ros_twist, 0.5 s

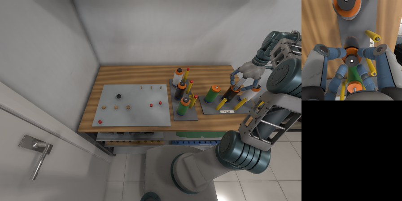R 503 -333 165, 0 0 -100, -69 73 0, 42, tips 0 -30 157, 31 0 157, 0 30 157, -30 0 157. Base. Head 2 55. Camera 12 165 687, 57 2 -82, 3 -100 0

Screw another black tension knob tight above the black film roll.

twist: {linear: {x: 0.001, y: 0.002, z: 0.000}, angular: {x: 0.00, y: -0.01, z: 0.12}}
gripper: {position: 0.037}
thumb: {thumb_x: 0.000, thumb_y: 0.007, thumb_z: 0.000}
index: {index_x: -0.010, index_y: 0.000, index_z: 0.000}
middle: {middle_x: 0.000, middle_y: -0.010, middle_z: 0.000}
ring: {ring_x: 0.008, ring_y: 0.000, ring_z: 0.000}
cmd_vel: {linear: {x: 0.000, y: 0.000}, angular: {z: 0.000}}
head: {pan: 0.00, tilt: 0.00}
